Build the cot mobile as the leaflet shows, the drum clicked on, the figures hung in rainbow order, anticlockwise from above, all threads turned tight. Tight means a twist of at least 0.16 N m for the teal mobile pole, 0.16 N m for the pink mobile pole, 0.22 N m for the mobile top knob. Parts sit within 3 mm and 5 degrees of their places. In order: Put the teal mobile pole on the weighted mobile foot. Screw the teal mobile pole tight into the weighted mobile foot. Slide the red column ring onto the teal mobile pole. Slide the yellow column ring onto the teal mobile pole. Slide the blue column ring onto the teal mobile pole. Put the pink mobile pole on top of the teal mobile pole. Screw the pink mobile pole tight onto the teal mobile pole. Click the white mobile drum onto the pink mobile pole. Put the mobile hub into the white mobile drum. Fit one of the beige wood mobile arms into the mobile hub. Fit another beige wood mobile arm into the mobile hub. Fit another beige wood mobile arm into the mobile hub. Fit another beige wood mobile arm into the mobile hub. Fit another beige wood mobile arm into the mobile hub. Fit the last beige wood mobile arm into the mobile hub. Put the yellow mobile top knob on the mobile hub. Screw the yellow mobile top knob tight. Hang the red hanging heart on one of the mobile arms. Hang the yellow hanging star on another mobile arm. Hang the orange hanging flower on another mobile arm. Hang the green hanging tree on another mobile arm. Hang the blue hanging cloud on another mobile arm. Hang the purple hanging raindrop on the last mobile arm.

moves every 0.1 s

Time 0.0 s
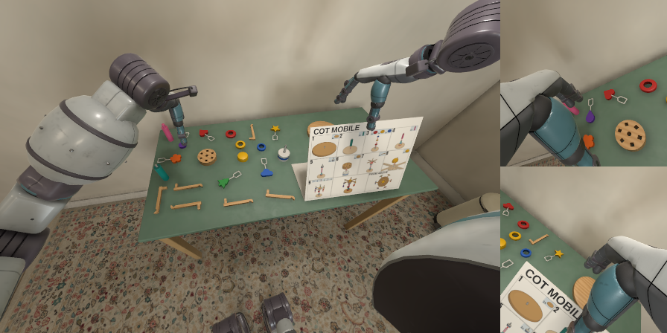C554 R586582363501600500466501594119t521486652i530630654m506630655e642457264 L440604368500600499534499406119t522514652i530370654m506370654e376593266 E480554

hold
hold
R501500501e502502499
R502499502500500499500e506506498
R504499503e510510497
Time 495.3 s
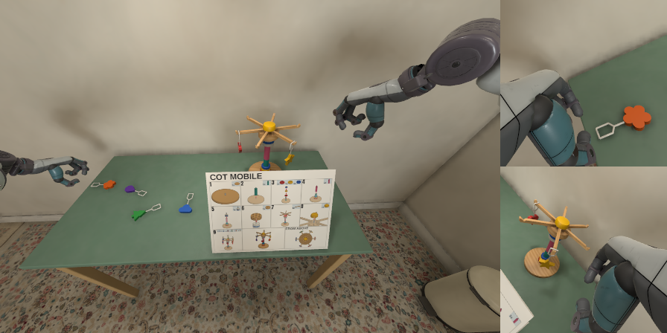C544 R579571363500600500457500590017t524532633i526584635m509554593e668529256 L301649386523597503500504400015t524467634i526416635m509445593e351568273 E498543

hold
hold
hold
hold
L500500501
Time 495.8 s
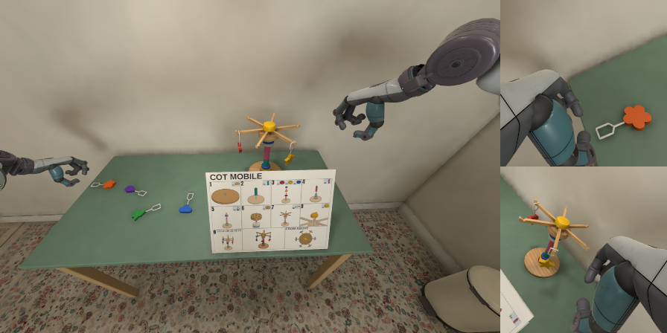C544 R579571363500600500457500590017t524532633i526584635m509554593e668529256 L301649386522597503500503400015t524467634i526416635m509445593e351568273 E498543

hold
L501500501
hold
hold
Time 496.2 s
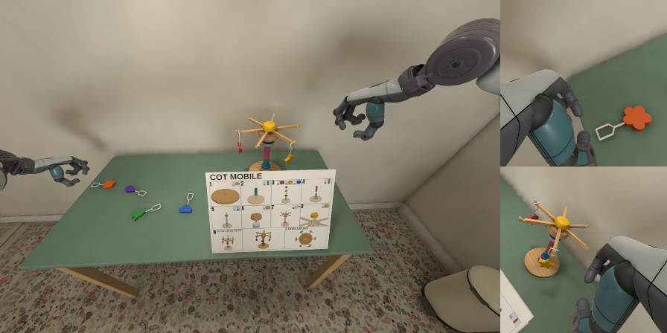C544 R579571363500600500457500590017t524532633i526584635m509554593e668529256 L301649387522597503500503400015t524467634i526416635m509445593e351568273 E498543

L506507499
L512515499
L517524499
L517527499
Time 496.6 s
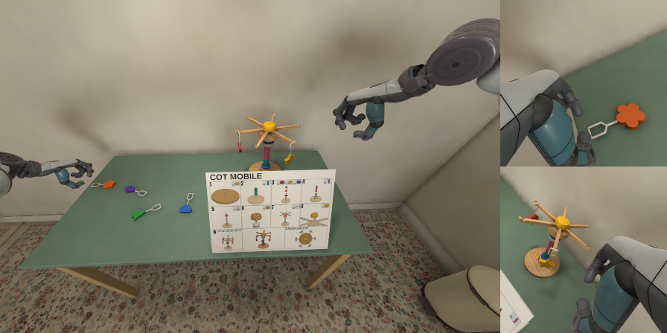C544 R579571363500600500457500590017t524532633i526584635m509554593e668529256 L305654386522597503500503400015t524467634i526416635m509445593e350570270 E498543

L512525500
L505519500
L501512500e505504506
L500507500
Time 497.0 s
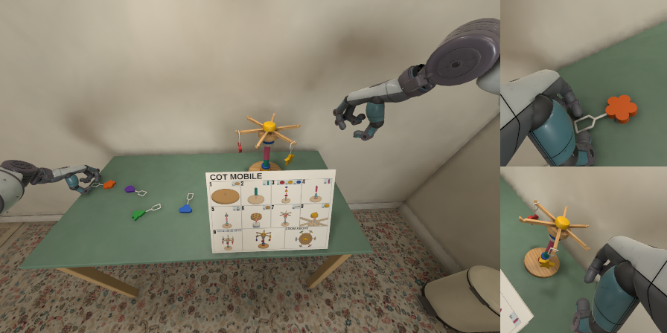C544 R579571363500600500457500590017t524532633i526584635m509554593e669529256 L309662386523597503500503400015t524467634i526416635m509445593e351574270 E498543

hold
Lt500501500
hold
hold
Lt500496500i500504500
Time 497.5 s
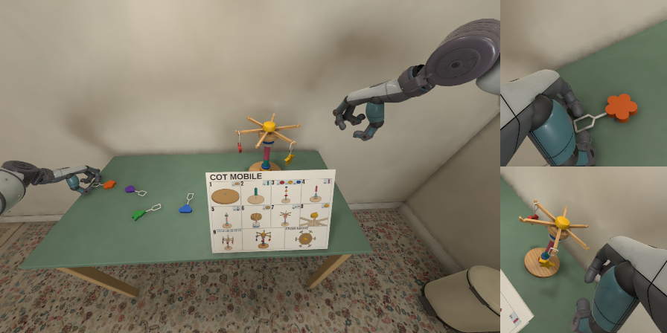C544 R579572363500600500457500590017t524532633i526584635m509554593e668529256 L308663386522597503500503400016t525467633i526416635m509445593e352574271 E498543

L499501500t499493500i500507500
Lt500490500i501510500
Li501505500
Lt500503500i500501499
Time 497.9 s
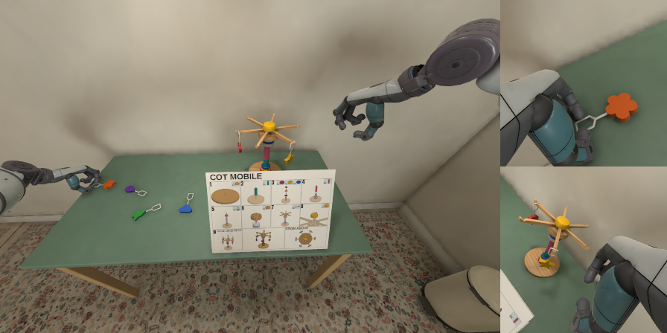C544 R579571363500600500457500590017t524532633i526584635m509554593e668529257 L308663386522597503500503400007t524461634i526422637m509445593e352574271 E498543

Li500503498m500500498
Lt500503499m500501496
L500500500t500500499
L500497499t500499500m500500496
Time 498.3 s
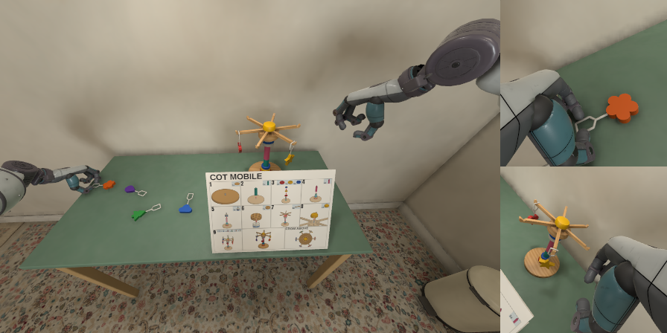C544 R579572363500600500457500590017t524532633i526584635m509554593e668529256 L308663386522597503500503400008t524464632i526424635m509446589e352574271 E498543

L500490499t500498500i500502500m500500496
L500476500
L502463500t500497499i500503499m500500497
L506454499500501500500
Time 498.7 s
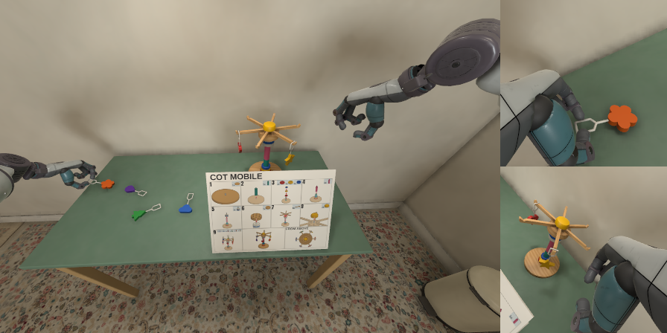C544 R579571363500600500457500590017t524532633i526584635m509554593e669529256 L309652386522597503500503400008t524464633i526424636m509446585e348569267 E498543

L513453499500504501500e483471478
L526459498500508503500e484472476
L539467497501512504500e485477478
L549474496501514505500
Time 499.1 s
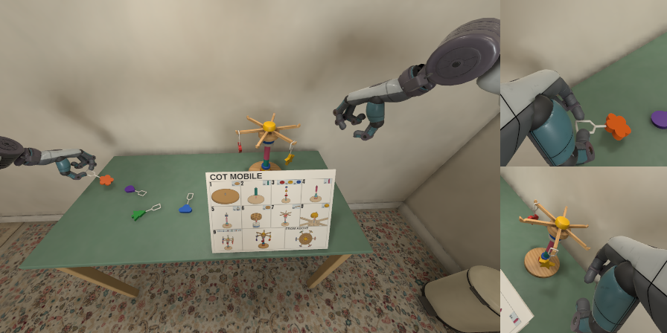C544 R579571363500600500457500590017t524532633i526584635m509554593e668529256 L320636385517598502487504401008t524464633i526424636m509446584e341558257 E498543

L553477495501515505500
L556479495501516505500
L556480495501517505500
L557482495502517505500e497491493
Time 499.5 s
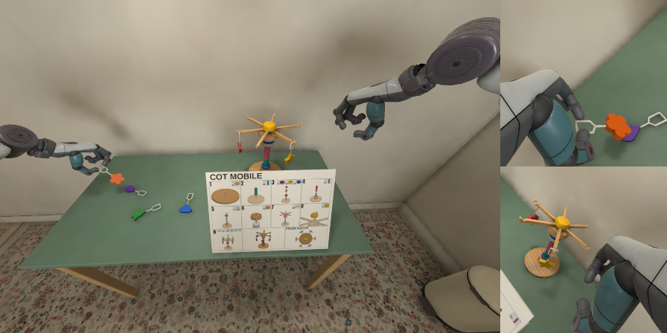C544 R579571363500600500457500590017t524532633i526584635m509554593e669529256 L342628383509600500466503406008t524464633i526424636m509446584e337553250 E498543

L557483495502517505500e498491495
L557483495502517505500e499493498
L557485494502516505500e499494499
L557485494503516505500
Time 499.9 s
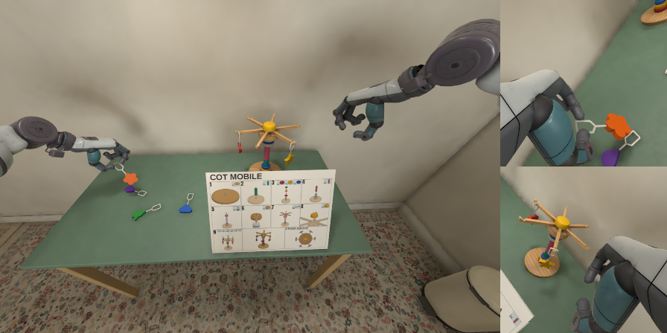C544 R579571363500600500457500590017t524532633i526584635m509554593e669529256 L365622381501600503445503416008t524464633i526424636m509446584e337550248 E498543

L557486494503516504500
L557486494504517504500
L557487494504517504500
L557488493504517504500e503498509
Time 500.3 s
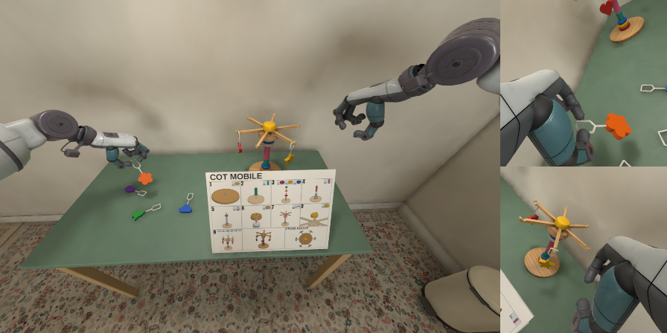C544 R579571363500600500457500590017t524532633i526584635m509554593e669529256 L385617378496600509429503430008t524464633i526424636m509446584e337549250 E498543

L557489494504516503500e504496512
L557489494505516503500
L557490493505516503500
L557490493505517503500
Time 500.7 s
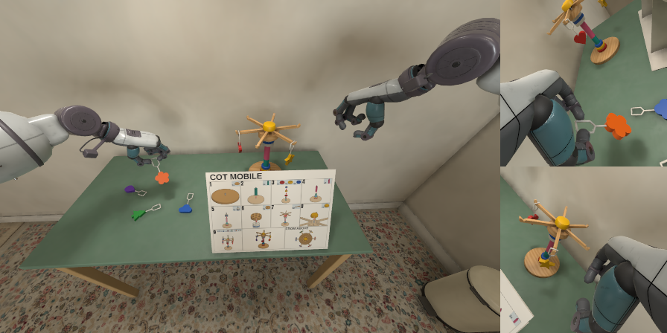C544 R579571363500600500457500590017t524532633i526584635m509554593e668529256 L411612376493598518413503450008t524464633i526424636m509446584e339548255 E498543

L557491493505517503500
L557490493506516502500e509501520
L557491493506516502500e510499522
L557490493506516501500e511499523
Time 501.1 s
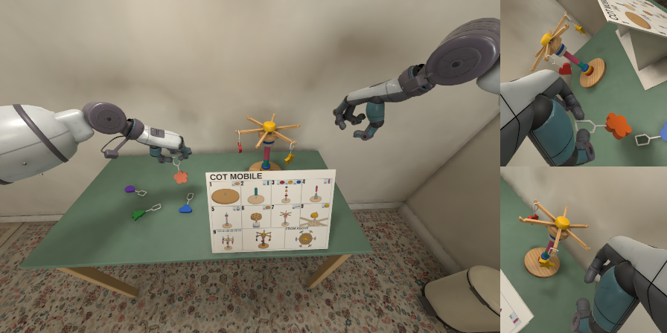C544 R579571363500600500457500590017t524532633i526584635m509554593e669529256 L431608374494596526405503469008t524464633i526424636m509446584e343549264 E498543

L557490493506517501500e513502525
L556491493506517501500e514503525
L555491493507516501500e516503526
L555491493507516500500e517504526
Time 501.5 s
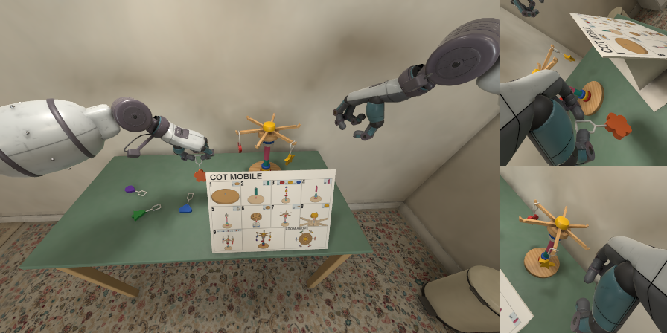C544 R579571363500600500457500590017t524532633i526584635m509554593e669529256 L457604371501593537400503495008t524464633i526424636m509446584e348550274 E498543

L556490493507516499500e519503528
L556491493506517499500e520502529
L556490493506517499500
L555489493507516499500
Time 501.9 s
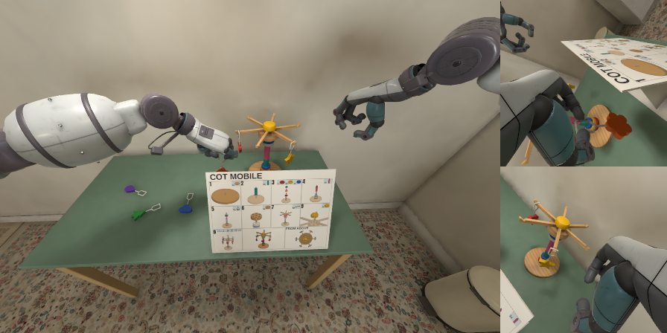C544 R579571363500600500457500590017t524532633i526584635m509554593e668529256 L480599368511589544402503518008t524464633i526424636m509446584e357551286 E498543

L554488493507516498500
L552489494506515497500e526504527
L548490495506514497500e525503525
L536492496505511498500
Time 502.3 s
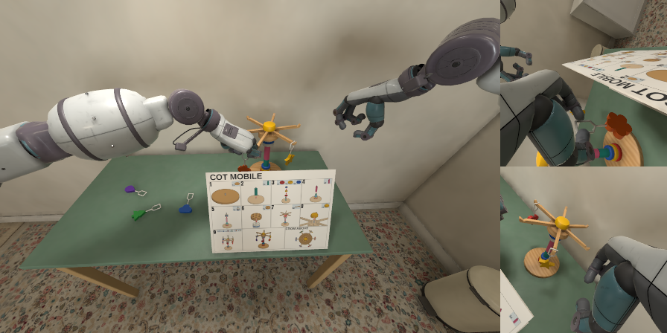C544 R579571363500600500457500590017t524532633i526584635m509554593e668529256 L501595366523585548408503538008t524464633i526424636m509446584e367552297 E498543

L523495497503507499500t501497499
L511496499501503499500
hold
Lm500500501
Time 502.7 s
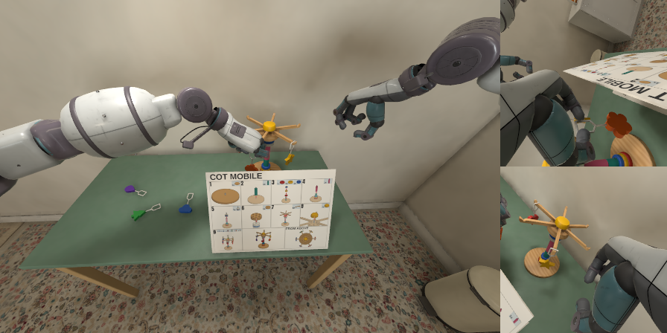C544 R579571363500600500457500590017t524532633i526584635m509554593e669529256 L505594366526584548409503542008t525464633i526424636m509446584e371553300 E498543

hold
hold
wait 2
L499500499
hold
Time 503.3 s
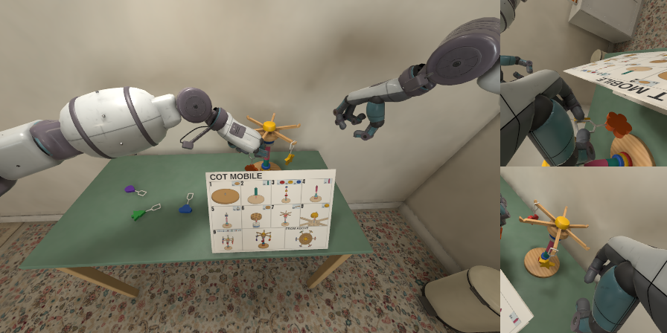C544 R579571363500600500457500590017t524532633i526584635m509554593e669529256 L505594365526584548409504542008t525464633i526424636m509446585e371553300 E498543

hold
hold
L503500504502500500500
L505499509504499499500
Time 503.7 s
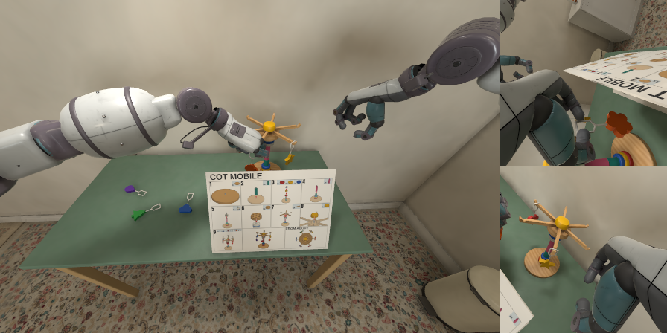C544 R579571363500600500457500590017t524532633i526584635m509554593e669529256 L506594367526583550409503542008t525464633i526424636m509446585e371553300 E498543

L508499514506498498500
L509499516506498498500
L509499515505498499500
L507500514e508497507
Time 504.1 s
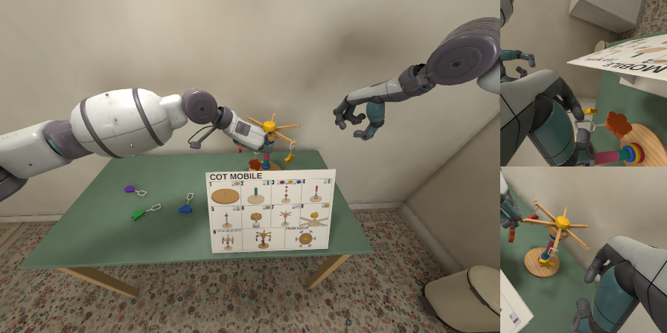C544 R579571363500600500457500590017t524532633i526584635m509554593e669529256 L509593373526579556408502540008t525464633i526424636m509446585e373555302 E498543

L505502511
L504504509
L502506506
L501507504
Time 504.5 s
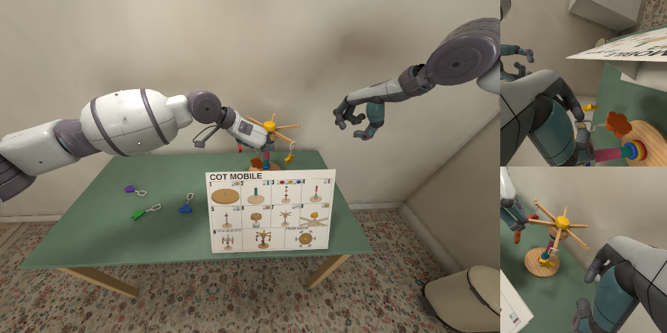C544 R579571363500600500457500590017t524532633i526584635m509554593e668529256 L511595376526578556408502540008t525464633i526424636m509446585e376555304 E498543

L500506501
L501504500
hold
L500501500
